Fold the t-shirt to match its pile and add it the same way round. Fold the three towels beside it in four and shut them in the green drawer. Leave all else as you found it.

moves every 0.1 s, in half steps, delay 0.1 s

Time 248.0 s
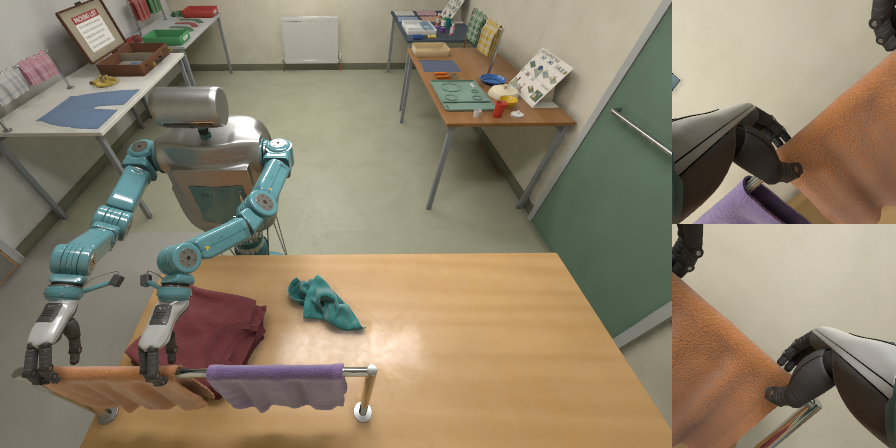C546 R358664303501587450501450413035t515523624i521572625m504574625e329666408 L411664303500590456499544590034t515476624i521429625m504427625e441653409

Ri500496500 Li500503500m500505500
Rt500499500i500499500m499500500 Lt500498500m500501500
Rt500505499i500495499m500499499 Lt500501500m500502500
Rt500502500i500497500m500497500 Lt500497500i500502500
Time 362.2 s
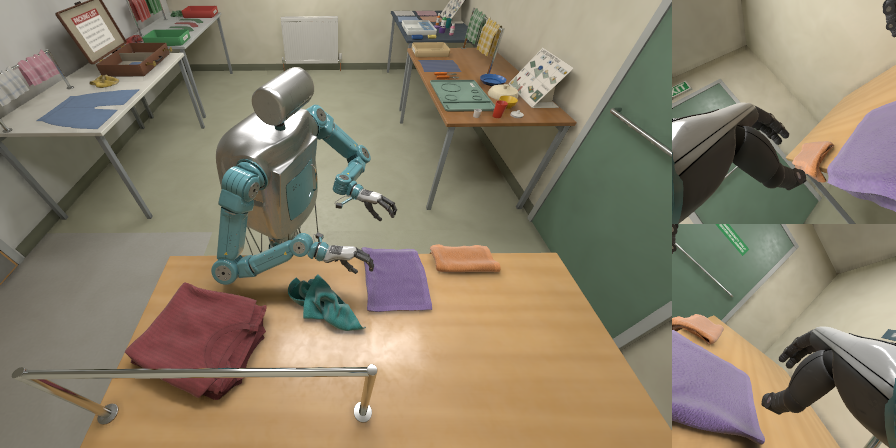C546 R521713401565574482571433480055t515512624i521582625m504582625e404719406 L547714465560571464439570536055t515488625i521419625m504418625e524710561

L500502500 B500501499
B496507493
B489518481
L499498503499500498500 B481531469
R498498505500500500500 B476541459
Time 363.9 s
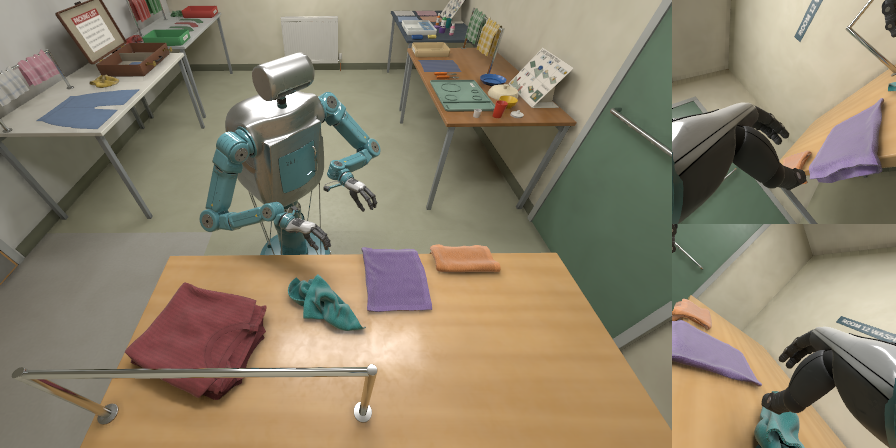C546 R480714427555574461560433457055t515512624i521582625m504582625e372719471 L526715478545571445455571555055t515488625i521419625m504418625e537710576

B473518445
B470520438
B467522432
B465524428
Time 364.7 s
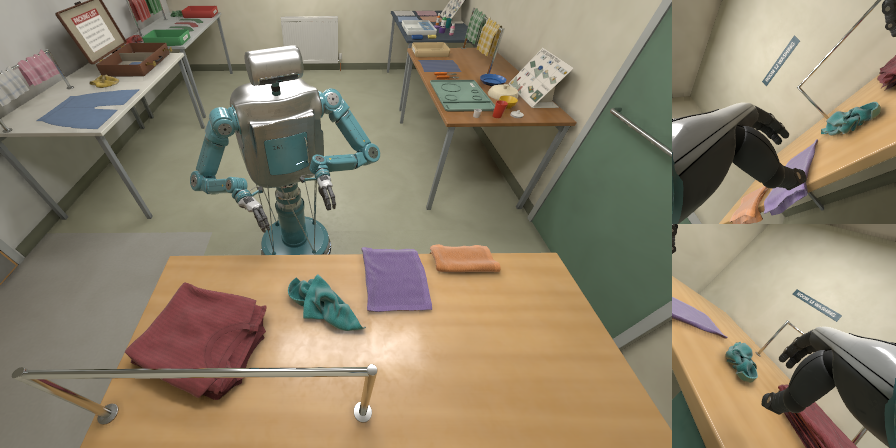C546 R421713454534574442537433436055t515512624i521582625m504582625e341719538 L485714481519571432482571568055t515488625i521419625m504418625e536710565

B466524429
B468522434
B470519440
B474516447
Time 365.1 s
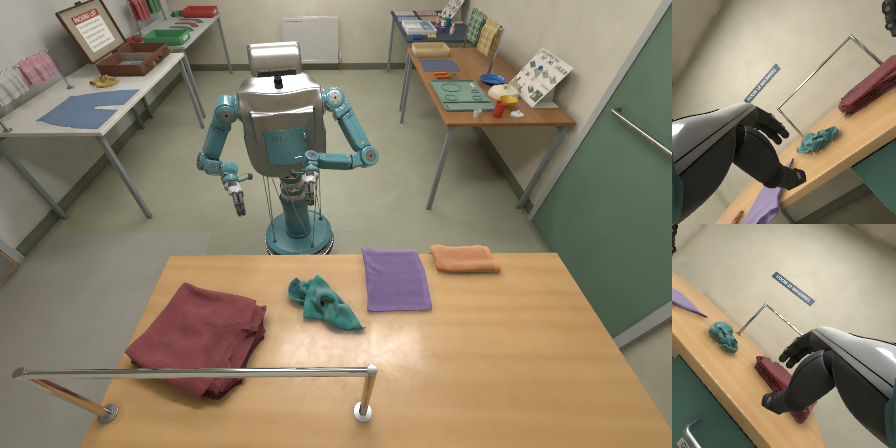C546 R401713472523574437524433430055t515512624i521582625m504582625e338719566 L468714487505571429495571570055t515488625i521419625m504418625e534710561

B479514455
B483511465
B488507476
B493504486
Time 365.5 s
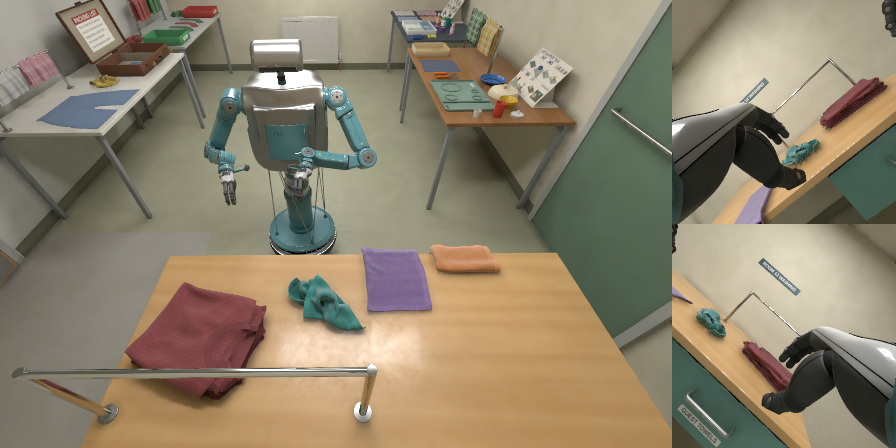C546 R388713488514574434515433427055t515512624i521582625m504582625e339719594 L457714494496571429504571570055t515488625i521419625m504418625e532710558

hold
hold
hold
hold
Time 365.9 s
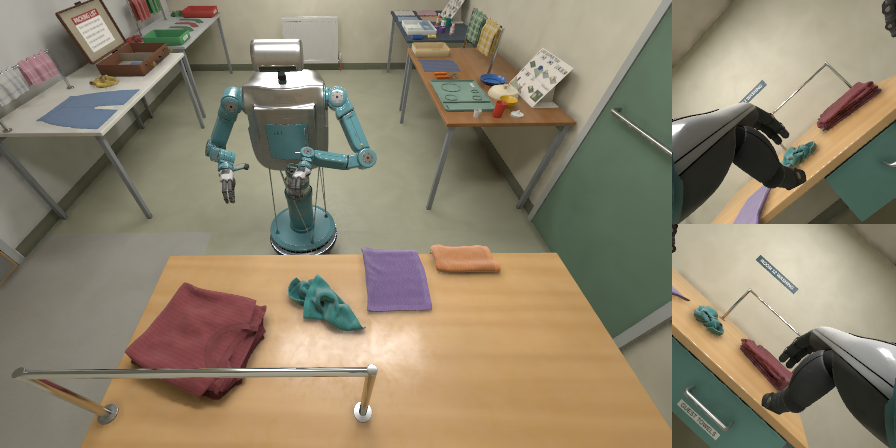C546 R387714489513574434514433427055t515512624i521582625m504582625e339719595 L456715494495571429505571570055t515488625i521419625m504418625e532710558

hold
hold
R506514498498502500500
R512532498496504500500t500501500i500499500
R516548494496504500500t500505500i500497500m500498500
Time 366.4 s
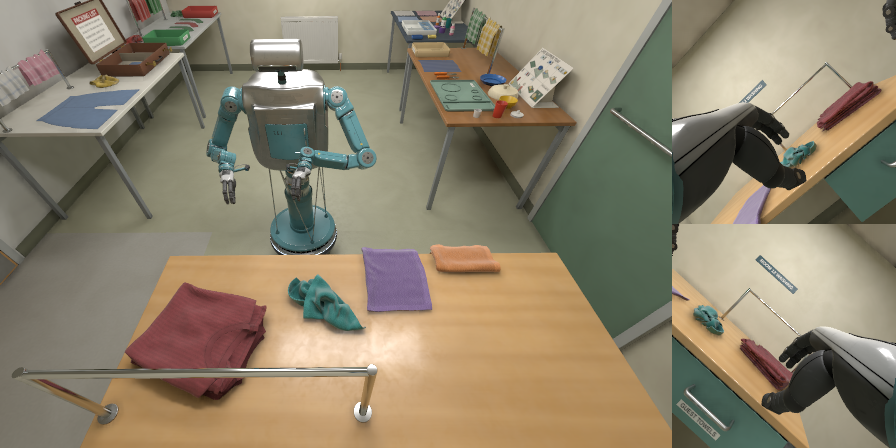C546 R389717489512573433513432428055t515512624i521581625m504582625e343721597 L456715494495571429505571570055t515488625i521419625m504418625e532710558

R520558490494506500500t500503500i500498500
R522566486492508498500t500504500i500498500
R524570482492508498500t500508499i500494499m500496499
R522570478492508500500t500501500i500499500m500499500
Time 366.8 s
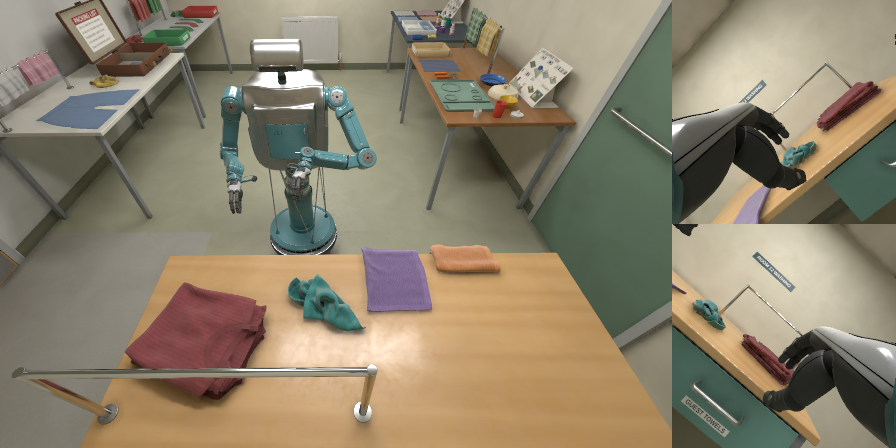C546 R393728486510570429509429431049t515516624i521579625m504580625e354726601 L456715494495571429505571570055t515488625i521419625m504418625e532710558

R523570474492508500500t500505500i500496500m500497500
R521568472492508500500t500499500i500499500
R517560472492508500500t500503500m500499500
R510538484t500498500m500498500e550502491
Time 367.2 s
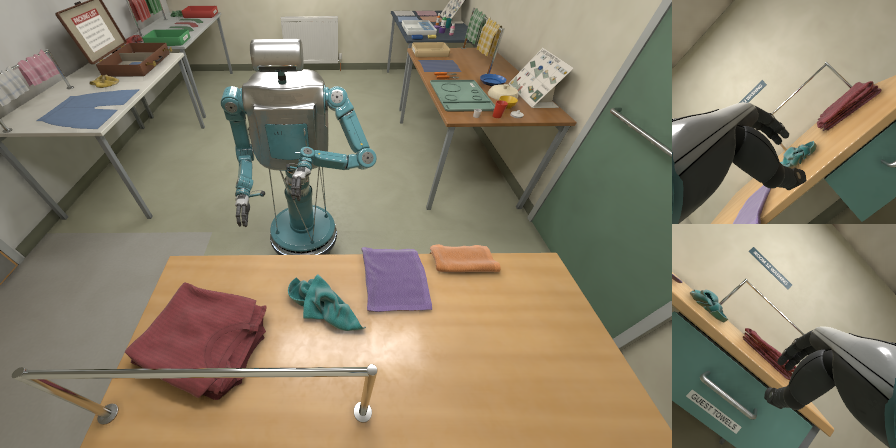C546 R397743480506565425505424435041t515520624i521575625m504577625e374730603 L456715494495571429505571570055t515488625i521419625m504418625e532710558

Re502500494
R500500500t500498500e476500496
Re468500493
Re462500491
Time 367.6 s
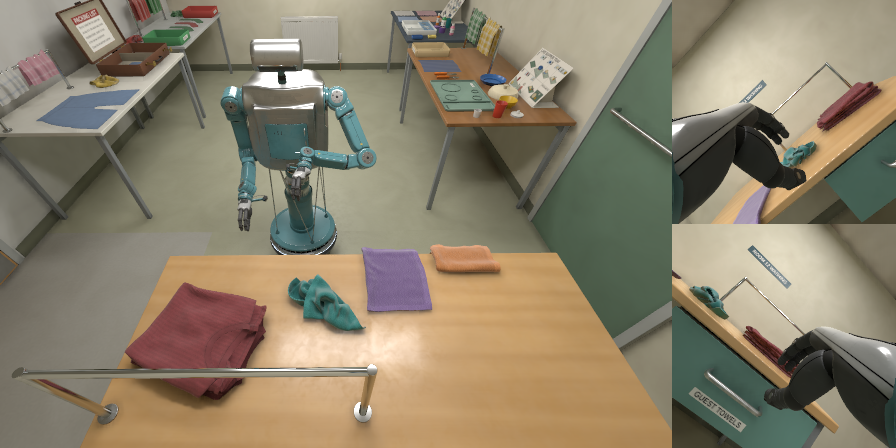C546 R398746479505565424504424436042t515518624i521575625m504575625e379730602 L456714494495571429505571570055t515488625i521419625m504418625e532710558

Re450498489
Re438496483
R500506494498500500500i500501500e444494475
R506530480496502500500t500504500i500498500m500499500e479498466
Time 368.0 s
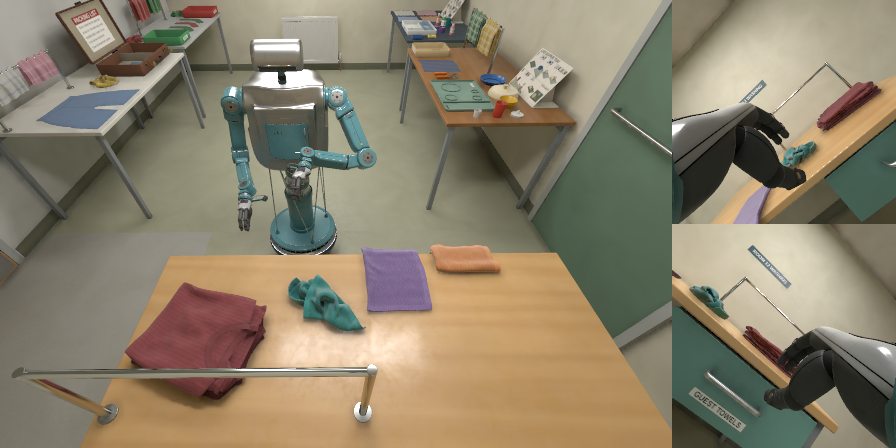C546 R398746479505564424504424436042t515518624i521575625m504575625e369730599 L456715494495571429505571570055t515488625i521419625m504418625e532710558

R513552466494504498500t500503500m500497500e501500450
R517560456494504498500t500504500m500499500e503498434
R515556450492504500500t500499500i500501500
R513550452494504500500t500499500i500501500m500499500
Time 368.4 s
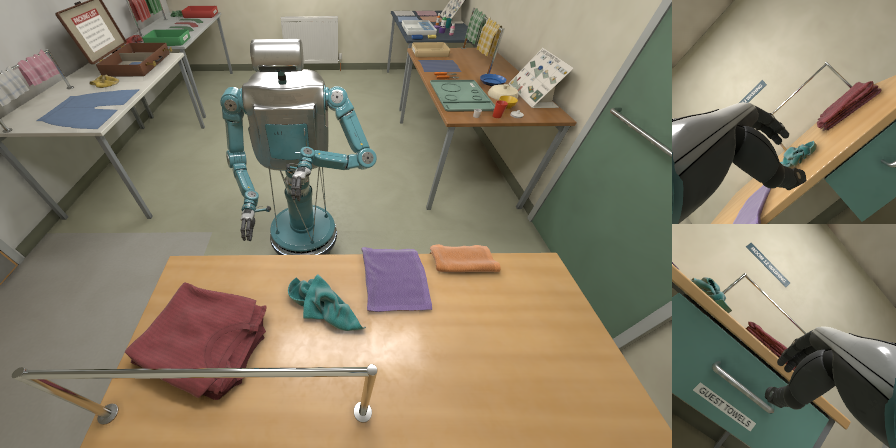C546 R400757471503561421502421439037t515521624i521573625m504573625e366729588 L456715494495571429505571570055t515488625i521419625m504418625e532710558

R511542456496502498500t500505499i500497500m500497500
R509532464496502498500t500503500i500498500
R505522474t500501500i500501500m500499500
R502512486t500506499i500496499m500497499
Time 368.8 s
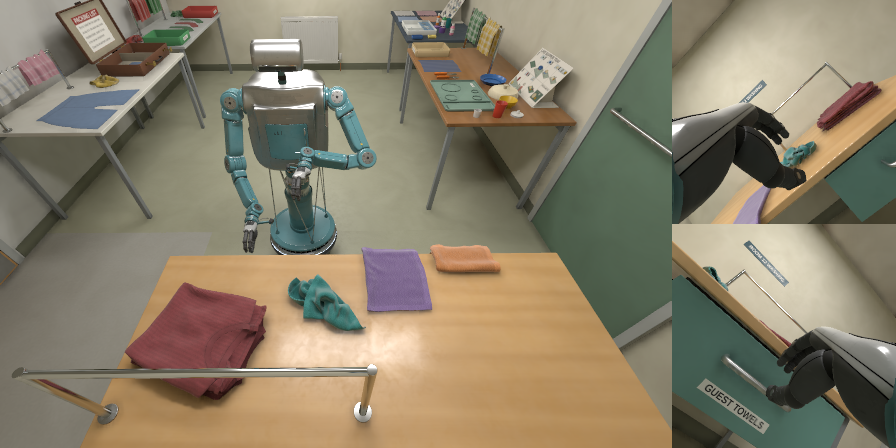C546 R402765462501557418501418443033t515524624i521572625m504571625e369727573 L456715494495571429505571570055t515488625i521419625m504418625e532710558

R500504496500500500500t500500501i500498500m500499500
Rt500503500m500499500
Rt500497501m500501501
R500502500
R500504496t500498500
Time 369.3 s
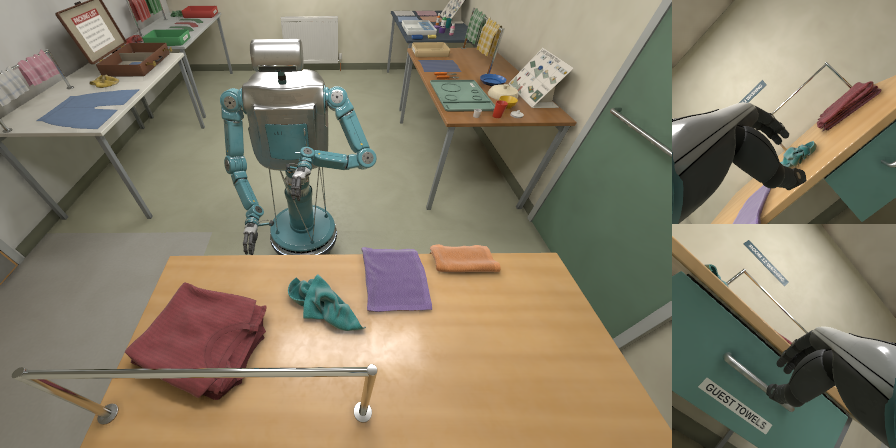C546 R403765461501557418501418443030t515525624i521570625m504570625e370726571 L456715494495571429505571570055t515488625i521419625m504418625e532710558

R500506490i500499501m500499500
R500510486t500501500
R500514484i500498500m500498500
R500514482t500504499m500498499
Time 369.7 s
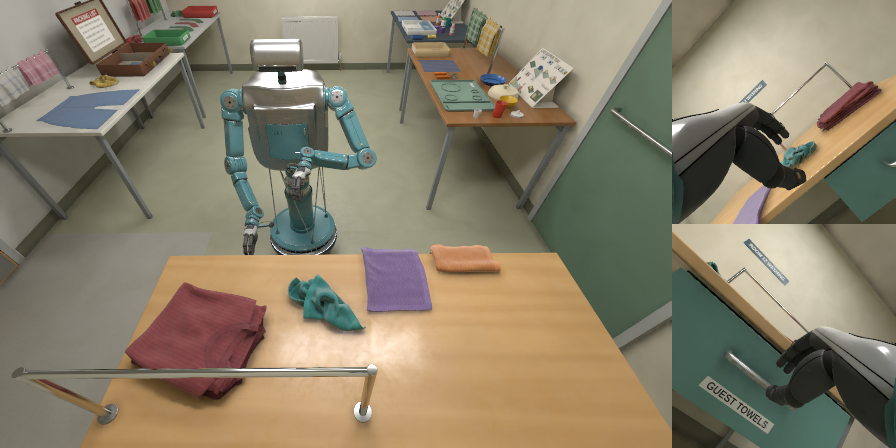C546 R403767459501557418501418443031t515524624i521570626m504570625e372724566 L456715494495571429505571570055t515488625i521419625m504418625e532710558

R500516482502502500500t500501500i500498500m500499500
R502516480t500502500m500499500
R500514480t500499500
R500514480t500501500i500498500
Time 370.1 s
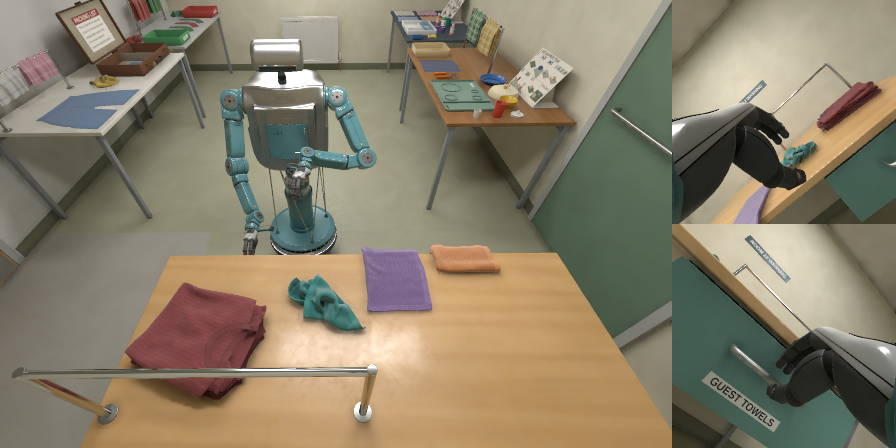C546 R403770455500558418500418442027t515526624i521568626m504568625e375722561 L456715494495571429505571570055t515488625i521419625m504418625e532710558

R498512482t500506499i500495499m500497499
R500508486t500499500i500499500m500499500
R500506492t500503500i500498500m500498500
Rt500498500i500502500m500500501
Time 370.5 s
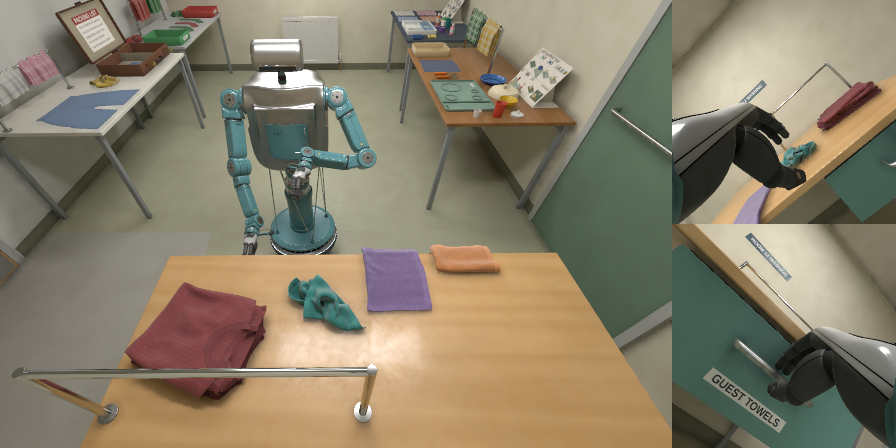C546 R402773451501558418500418442023t515528624i521565625m504567625e381718554 L456715494495571429505571570055t515488625i521419625m504418625e532710558

hold
Rt500499500
hold
Rt500502500i500497500m500497499
Rt500503500i500498500
Rt500499500i500500501m500499499
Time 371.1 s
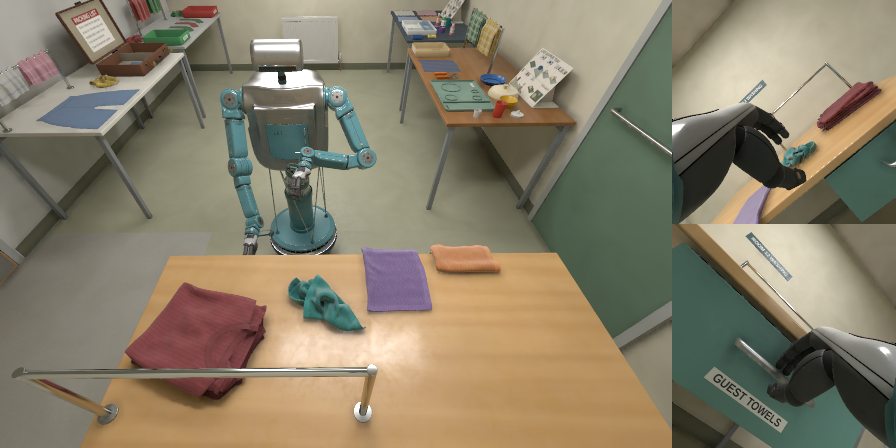C546 R403773451500558418500418442023t515528624i521566625m504566626e381718554 L456715494495571429505571570055t515488625i521419625m504418625e532710558

Rt500500501i500499500m500499500
R500500498t500508498i500494498m500497499
Rt500502500i500498499m500499500
Rt500504499i500497499m500499500
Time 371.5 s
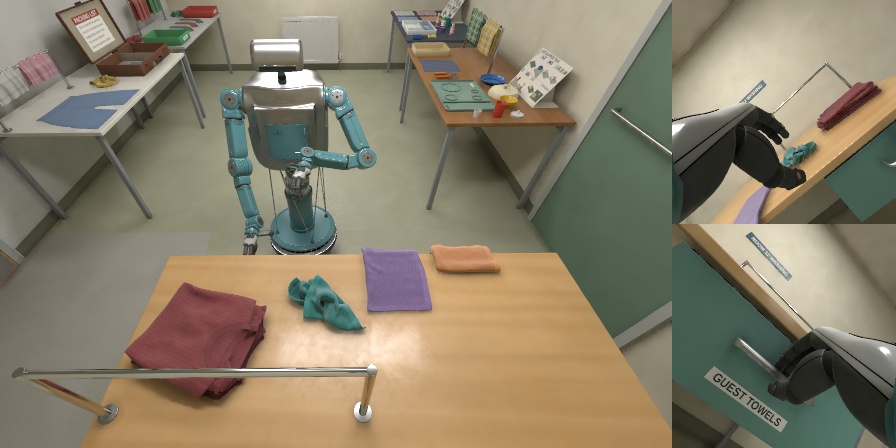C546 R403773451500558418500418442014t515533623i521561624m504562624e382718553 L456715494495571429505571570055t515488625i521419625m504418625e532710558

Rt501507498i500494499m500498499
Rt502515495i499489497m500495498
Rt502521492i499485495m500493497
Rt501515494i499488495m500495498
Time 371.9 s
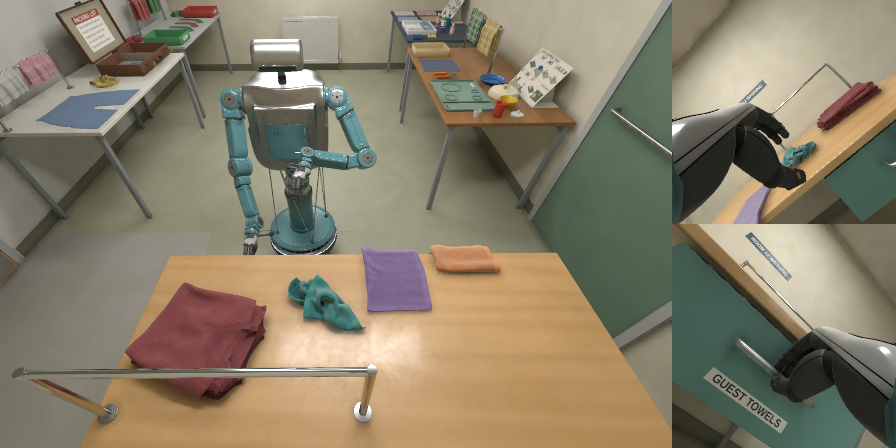C546 R403773451500558418500418442007t516538622i521559624m504560624e382718553 L456715494495571429505571570055t515488625i521419625m504418625e532710558

Rt501516494i499486495m500495498
Rt502520491i499483493m500493497
Rt503521491
Rt503522490i499482492m500492497
Ri499481492
Rt503522490
hold
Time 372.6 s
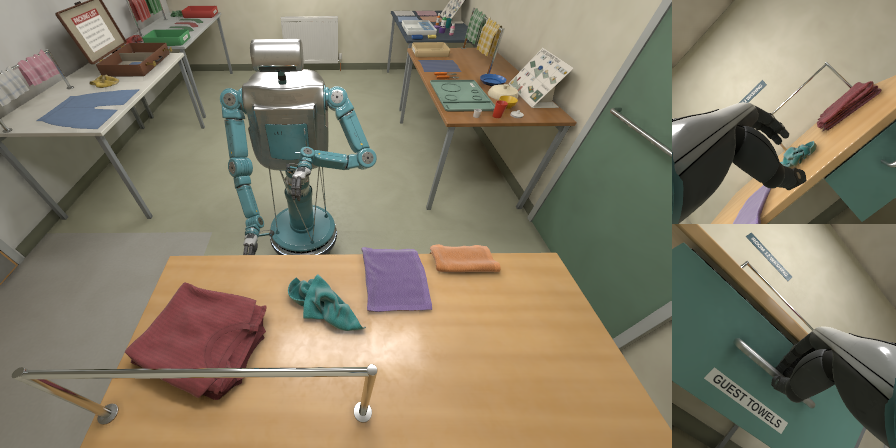C546 R403773451501558418500418442006t515538622i517558624m503559624e382718553 L456715494495571429505571570055t515488625i521419625m504418625e532710558

hold
R498502502500500500500
R498502504
R498502508
R498502512
R498504514t503519492i503484494m501493498
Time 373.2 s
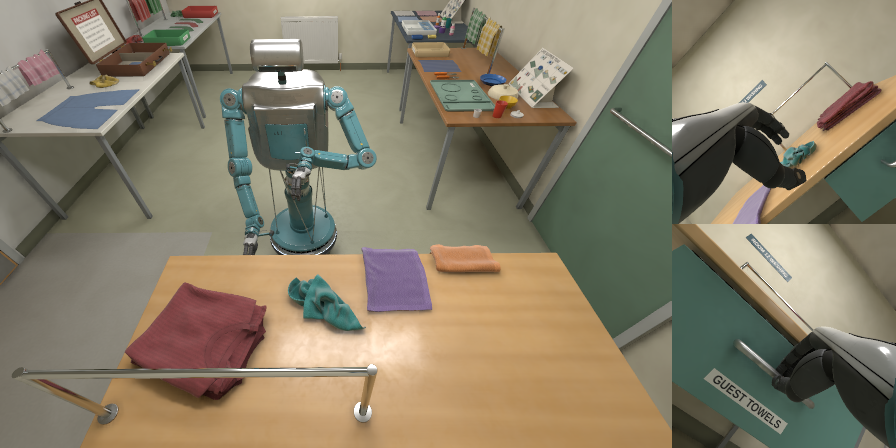C546 R403772452501557418500418443000t516544620i517556623m503558623e379719556 L456714494495571429505571570055t515488625i521419625m504418625e532710558

R498508518t501508497i503490497m501496499
R499508526504500500500t501502499i502492497m501497499
R499506532t500497501i500495498m500499499
R500492488498500500500t500500501i500493498m500499501
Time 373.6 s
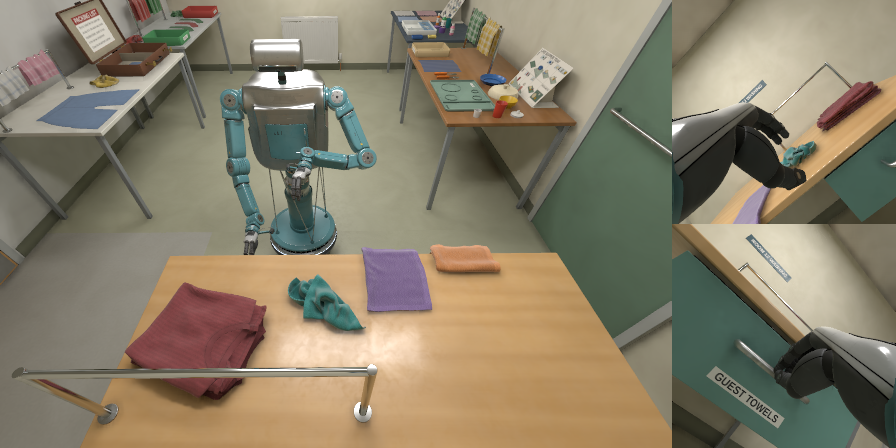C546 R403773457500559419500419441000t516546620i521555624m505555623e375723562 L456715494495571429505571570055t515488625i521419625m504418625e532710558

R500494476496500500500t500503500i500493498
R502496486t500505499m500498500
Rt501507497i499492497m500498499
Rt501508497i499491497m500497499
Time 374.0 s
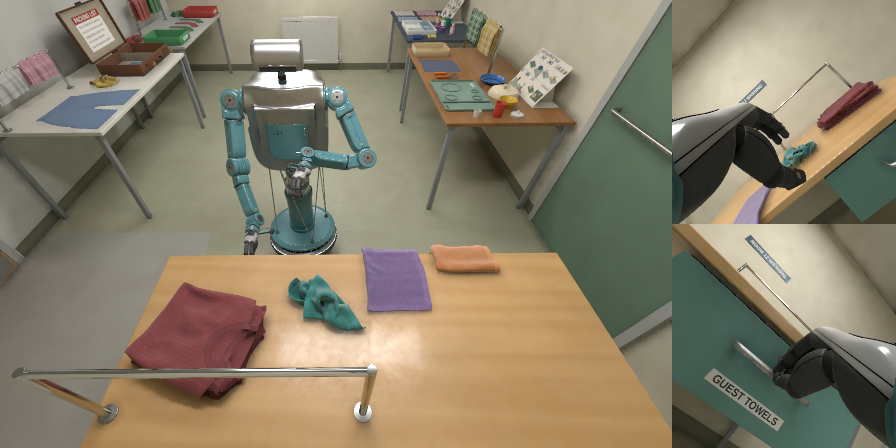C546 R403772454500557418500418443000t516544621i521554624m504554623e377721558 L456715494495571429505571570055t515488625i521419625m504418625e532710558

Rt500502500i499495499m500500501
Rt499493502i500501501m500503502
Rt499493503i501501501m500501502
R500498502t499497502i501499501m500497501
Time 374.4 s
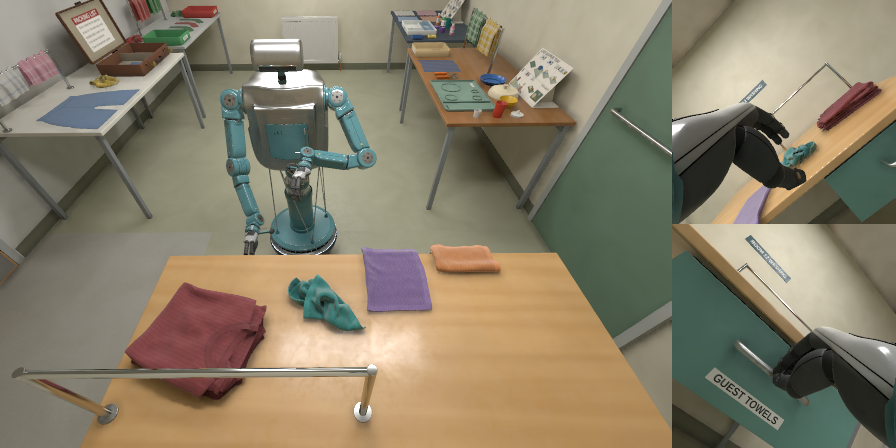C546 R403772454501557418500418443000t515541622i521553625m504555624e377721558 L456714494495571429505571570055t515488625i521419625m504418625e532710558

R500496508496500500500i501498501
R500494516492500500500t500503500
R500492522492500500500t501504501i499497500
R500490524490500500500m500499500
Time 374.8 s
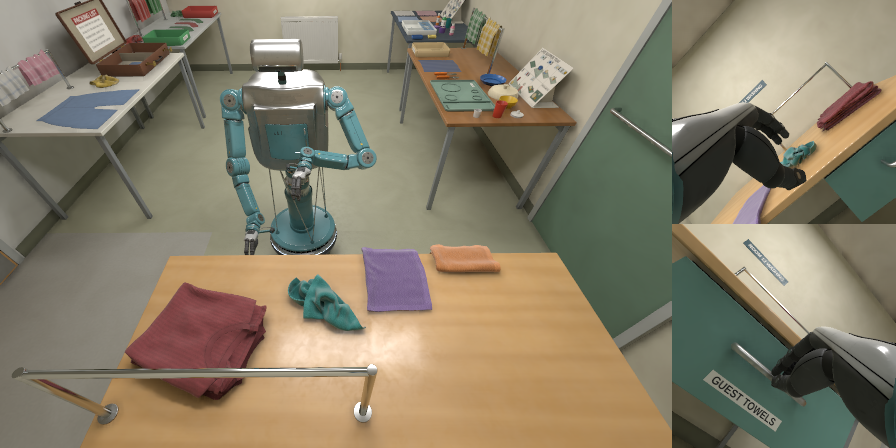C546 R403771457501554416500416446000t515540624i522552626m504551625e375722561 L456715494495571429505571570055t515488625i521419625m504418625e532710558

R500488524490500500500t501506498i499494498m500498499
R500490522490500500500t502515494i499489495m500495498
R500492516492500500500t501507497i500494498m500497499
R500496510t501503499i500497499m500499500
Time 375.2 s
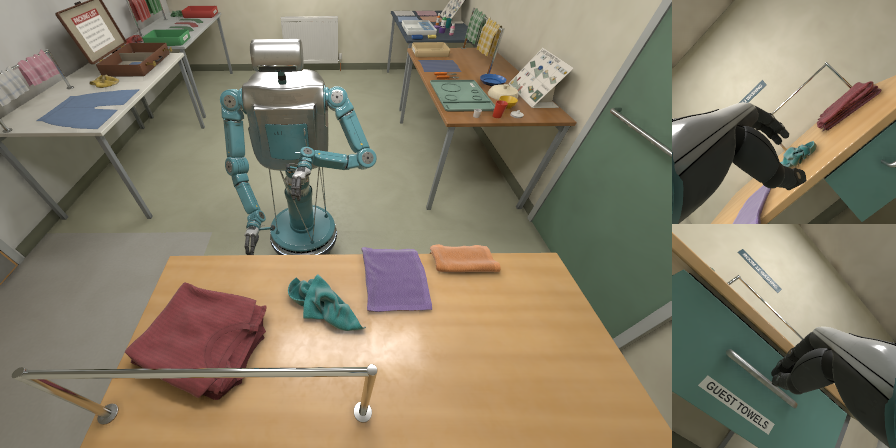C546 R403768462501548412500412452000t514543624i522550625m504549625e373724565 L456715494495571429505571570055t515488625i521419625m504418625e532710558

Rt501502499i499498499
Rt501502499i499498499
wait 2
Rt506505499i501503501m500501500
Rt526514494i503532504m499512504
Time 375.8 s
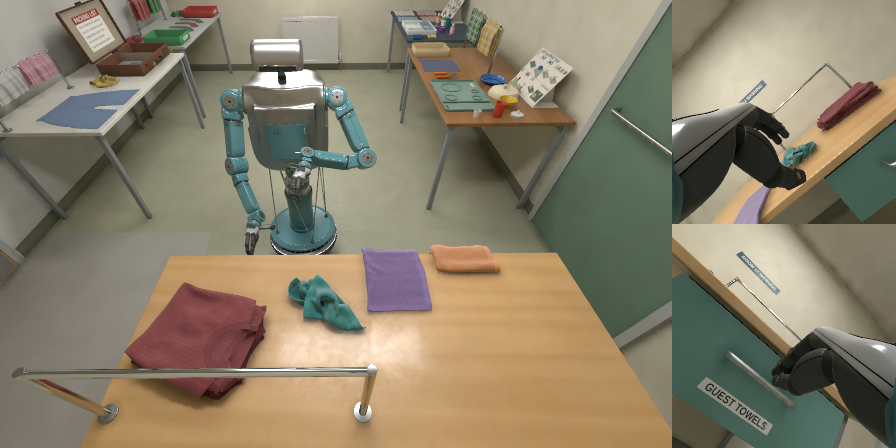C546 R402768462501547412500412453000t515541624i521551626m504550625e373724565 L456715494495571429505571570055t515488625i521419625m504418625e532710558

Rt543528483i505565493m498557506
Rt543539469i506578477m499585491
Rt522545460i502560470m501585473
Rt502538464i501533477m502548475
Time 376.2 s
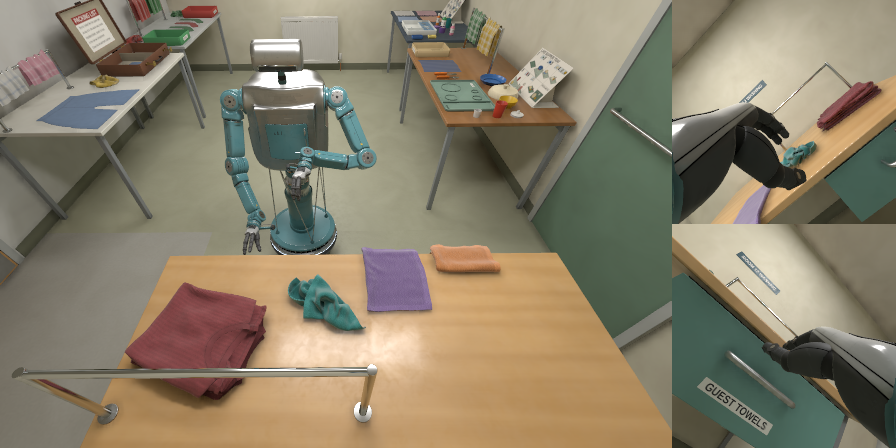C546 R403768462501547412500412453035t565579596i527629611m503630622e373724565 L456715494495571429505571570055t515488625i521419625m504418625e532710558

Rt495523477i499511489m502520485
Rt497509490i500501498m501507494
Rt500502498i498483510m500492505
Rt502497503i497459511m500465514
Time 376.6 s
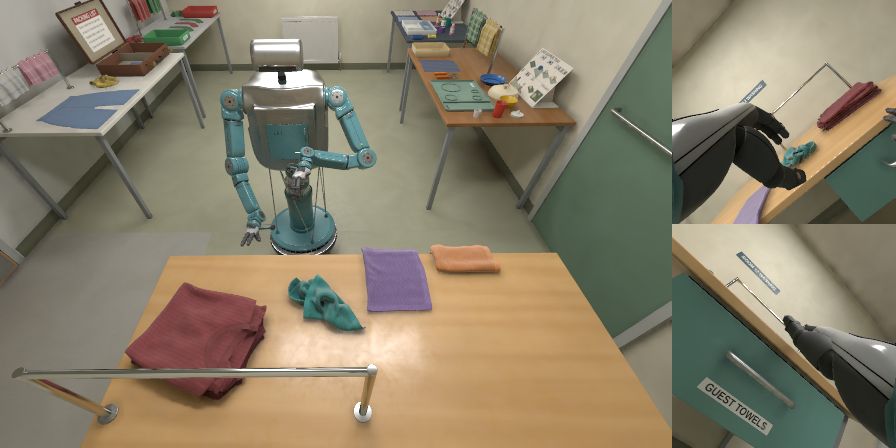C546 R403768462501547412500412453026t561602574i526636604m504649607e373724565 L456715494495571429505571570055t515488625i521419625m504418625e532710558

Rt500496505i497451503m500444509
Rt505494505i498460494m500449497
Rt505495503i499479492m500469492
Rt501498501
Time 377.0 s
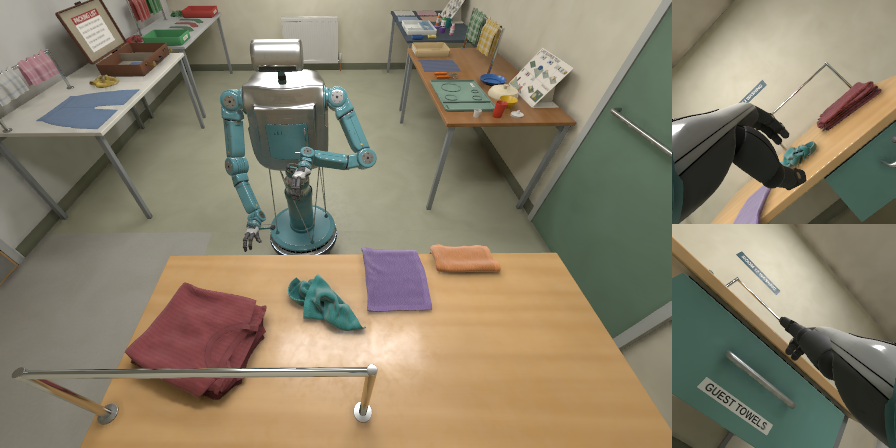C546 R403768462501547412500412453000t564597579i523586607m504592615e373724565 L456715494495571429505571570055t515488625i521419625m504418625e532710558

Ri500497499m500495498
Rt499500500
R500498500
Re492512508 L500498500e500506496
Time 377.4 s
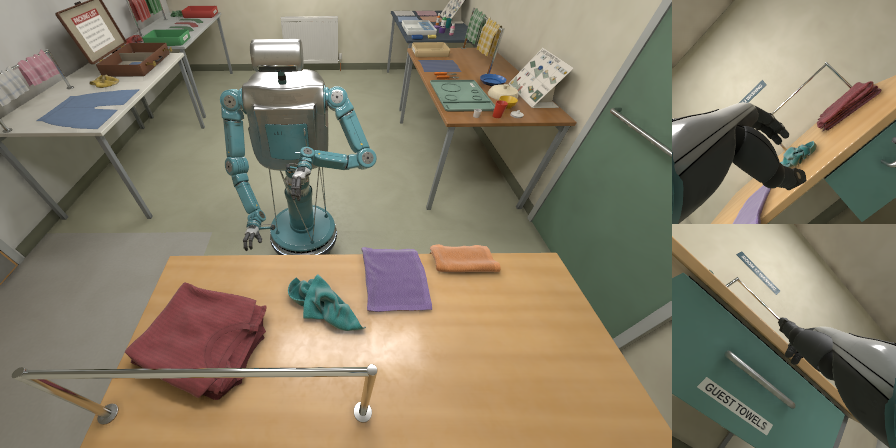C546 R403768462501547412500412453000t564596580i523580605m504584611e373724566 L456715494495571429505571570055t515488625i521419625m504418625e532710558

R500498500e486524512 Le498516490
Re480532516 Le496522486
Re480538518 Le496528484
Re480544520 L500496500e494532480
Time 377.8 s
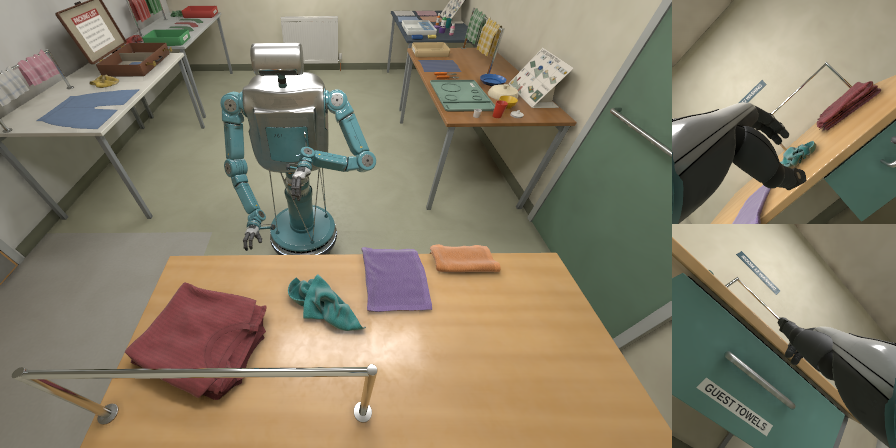C546 R403768462501548412500412452000t565596580i523580605m504584611e370728568 L456715494495571429505571571055t515488625i521419625m504418625e532713556

Re480546520 Le492536476
Re482548518 Le491538474
Re486546516 Le489538474
R500498500498500500500e490544514 L500500500e487536474
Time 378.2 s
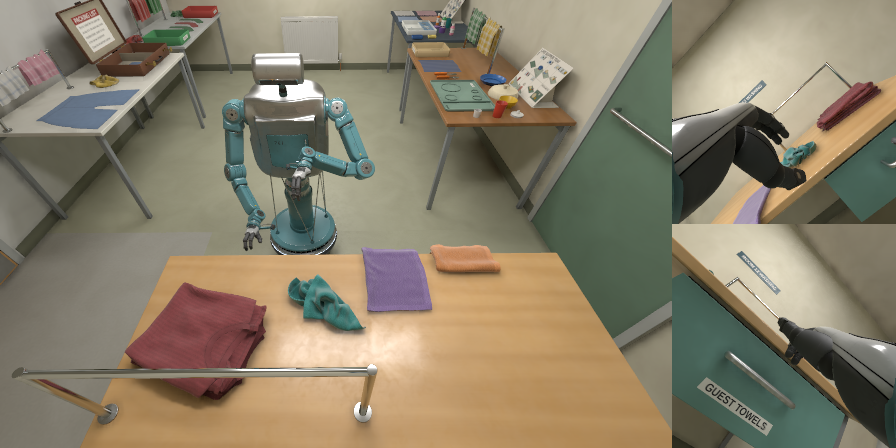C546 R403768462501548412500412452000t565596580i523580605m504584611e366738572 L456714494495571430505571571055t515488625i521419625m504418625e530720551

Re494540512 Le486534476
R500502500e496534510 Le488528478
Re498528508 L500500500e490522482
R500502500 L500502500e492516488
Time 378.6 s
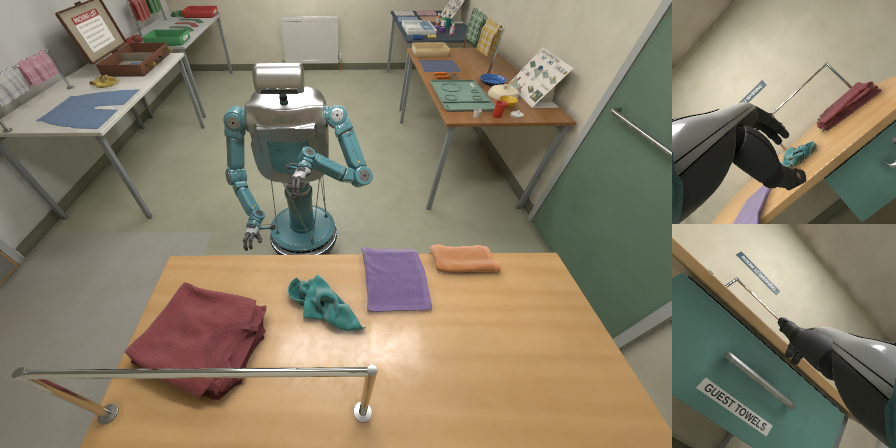C546 R403768462501547412500412453000t565596580i523580605m504584611e365747575 L456714494495571429505571570055t515488625i521419625m504418625e528727546

Le496510494
hold
hold
hold
hold
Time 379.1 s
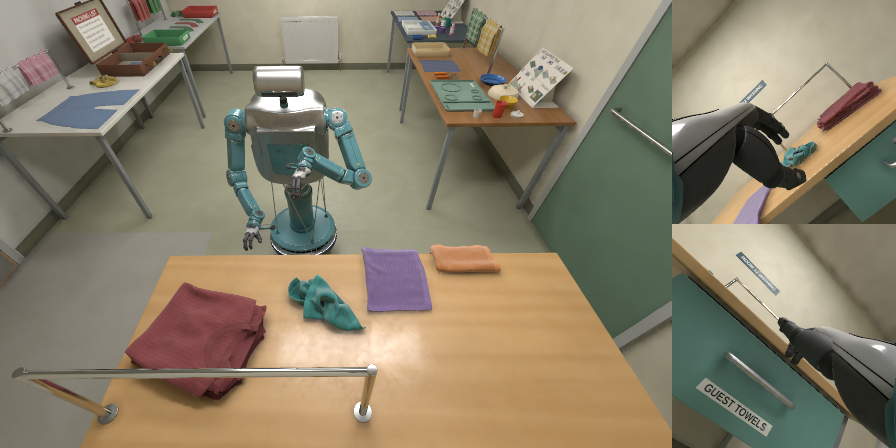C546 R403768462501547412500412453000t565596580i523580605m504584611e365750576 L456714494495571429505571570055t515488625i521419625m504418625e526730544

R500504494500502498500
R502508490500504496500
R504512484500508492500
R502516478500512488500
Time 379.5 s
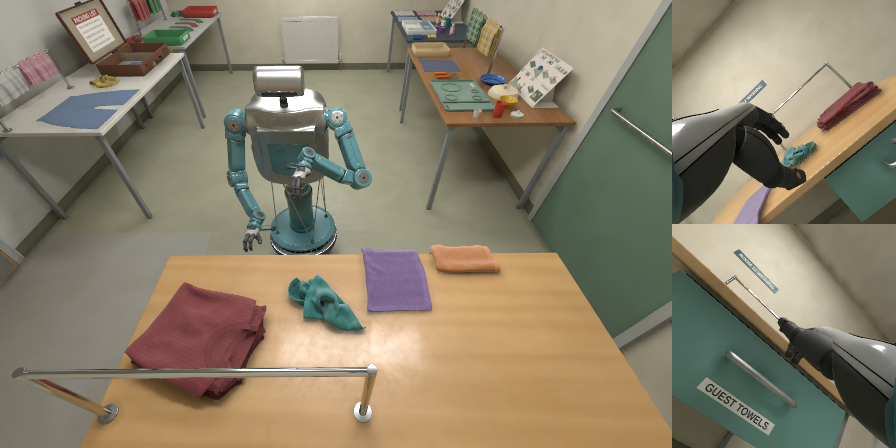C546 R403769461500547412497412453000t565596580i523580605m504584611e366750574 L456714494495571429505571570055t515488625i521419625m504418625e526730544

R503518474498512488500
R503518474498512488500
R503518472500510490500
R505518472500508494500
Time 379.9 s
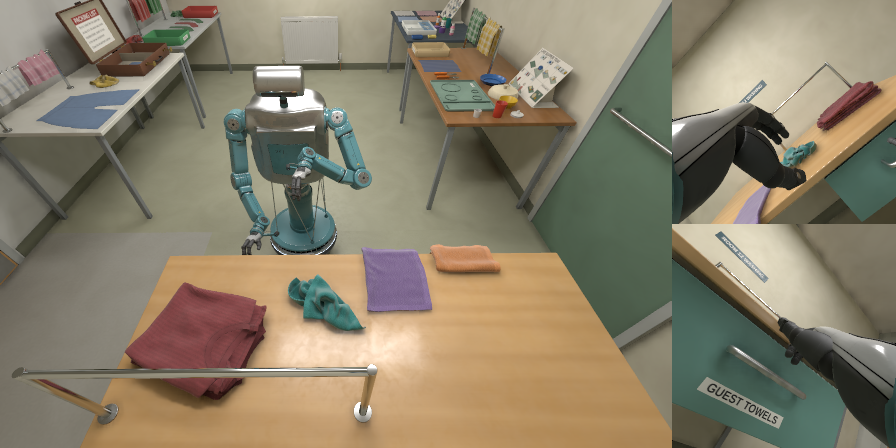C546 R403773454496546412484412455000t565596580i523580605m504584611e374749566 L456715494495571429505571570055t515488625i521419625m504418625e526730544

R503518474
R500518476
R500514482
R498510488
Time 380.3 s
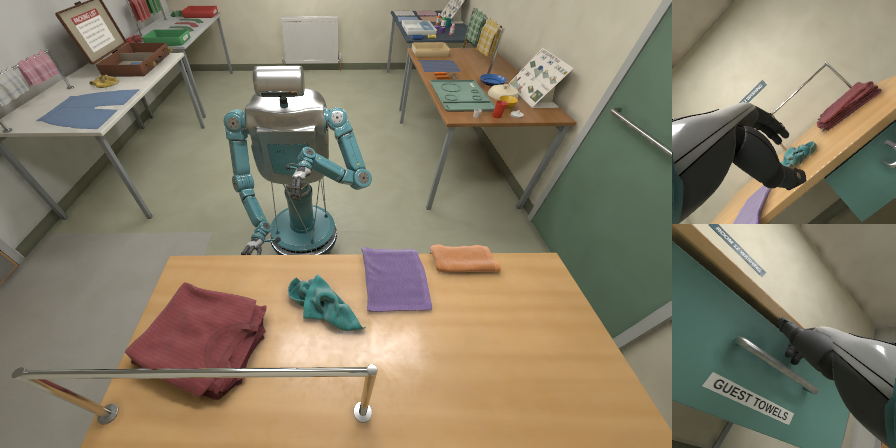C546 R403777450495546411482412455000t565596580i523580605m504584611e377747561 L456715494495571429505571570055t515488625i521419625m504418625e526730544

R498506494
R500502496
hold
hold
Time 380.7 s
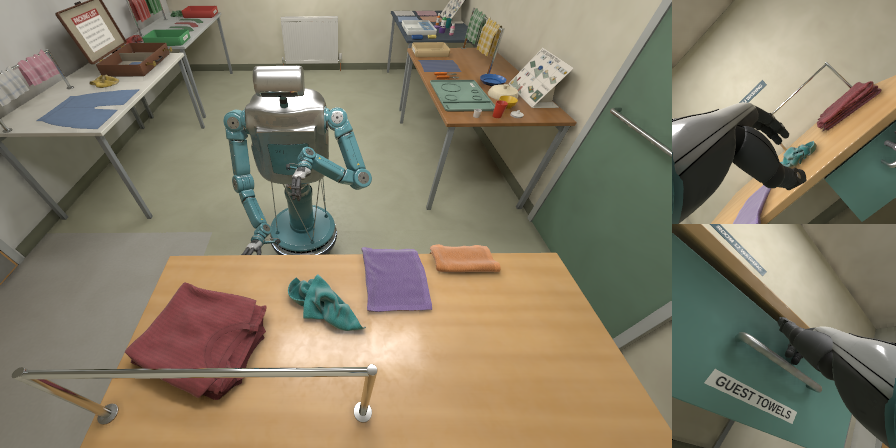C546 R403778448495546412482412455000t565596580i523580605m504584611e378746558 L456715494495571429505571570055t515488625i521419625m504418625e526730544

hold
R500502500
R500504500
R500506500502500498500
R500508500
R500510500
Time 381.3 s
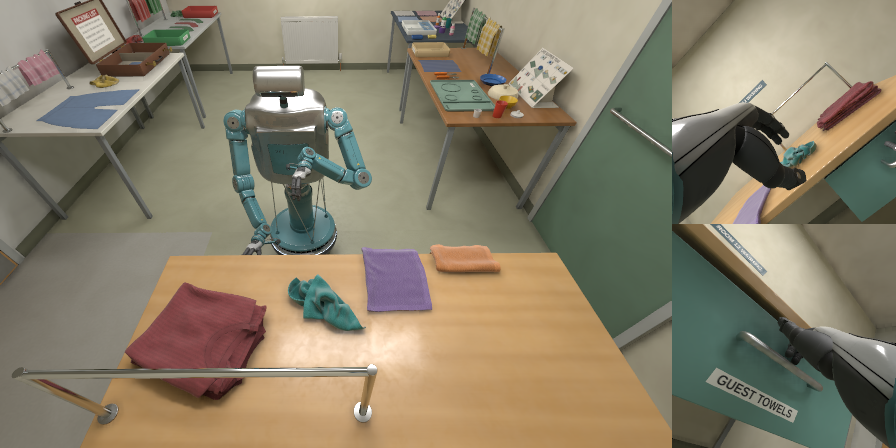C546 R403779448495547412482413454000t565596580i523580605m504584611e378746558 L456715494495571429505571570055t515488625i521419625m504418625e526730544

R500510500
R500510500
R500510500
R502508500
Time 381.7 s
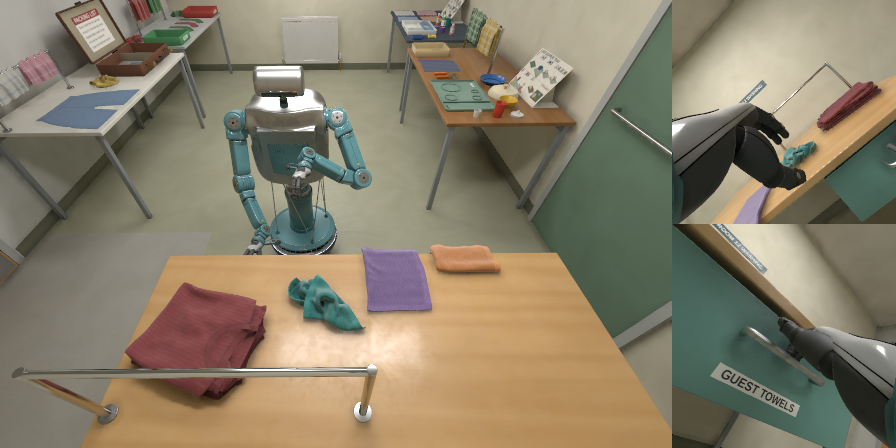C546 R403781448495547412482413454000t565596580i523580605m504584611e379745557 L456715494495571429505571570055t515488625i521419625m504418625e526730544

R502510500
R500512500
R500512500
R500512502i500498500
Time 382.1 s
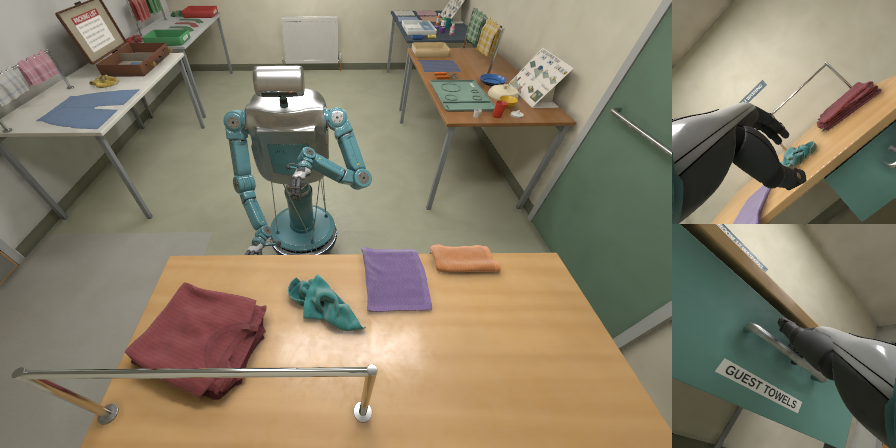C546 R404782448495547412482413454000t565596580i523582605m504584611e380745555 L456715494495571429505571570055t515488625i521419625m504418625e526730544

R498510502
R498508502i500497499
R500508502
hold
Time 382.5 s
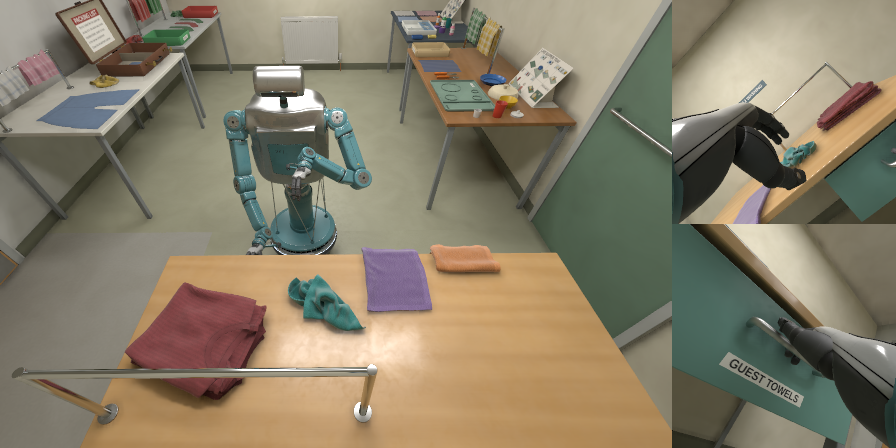C546 R403785448495547412482413454000t565596580i523581605m504584611e382744554 L456715494495571429505571570055t515488625i521419625m504418625e526730544

R502504500
hold
hold
R500500502
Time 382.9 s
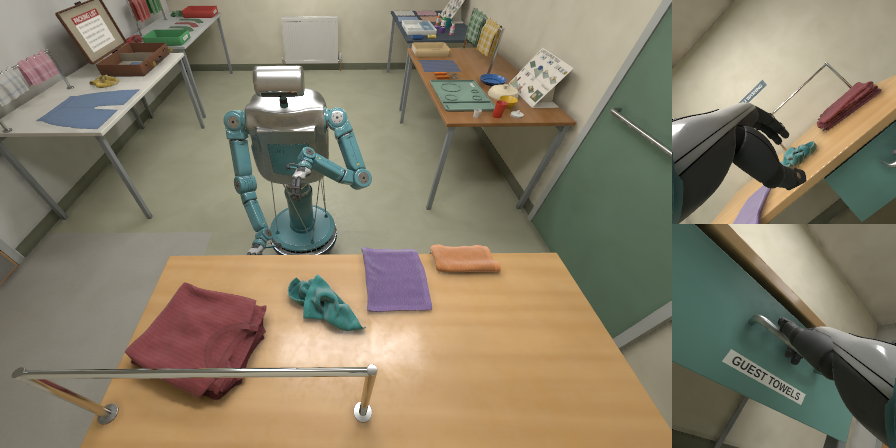C546 R404786448495547412482413454000t565596580i523580605m504584611e382743553 L456715494495571429505571570055t515488625i521419625m504418625e526730544

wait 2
R500500504
R500500506
R500500508
R500500512
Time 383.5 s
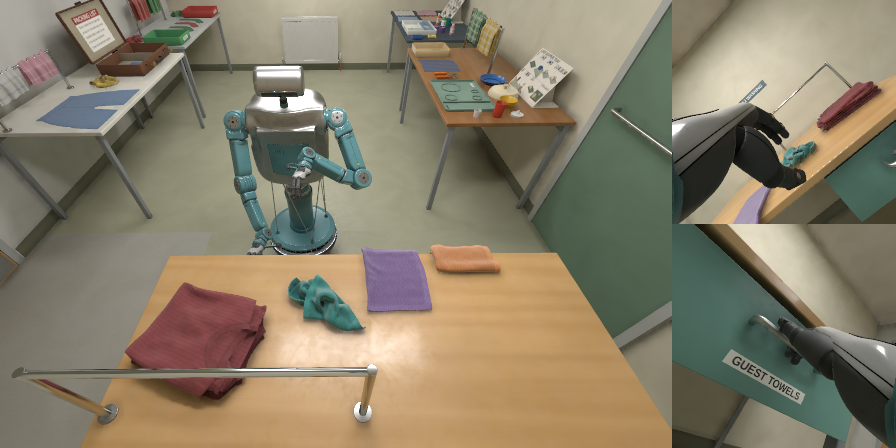C546 R404786448495548412482413454000t565596580i523580605m504584611e382744553 L456715494495571429505571570055t515488625i521419625m504418625e526730544

R500500516
R500500518
R500500522
R499500528m501500500
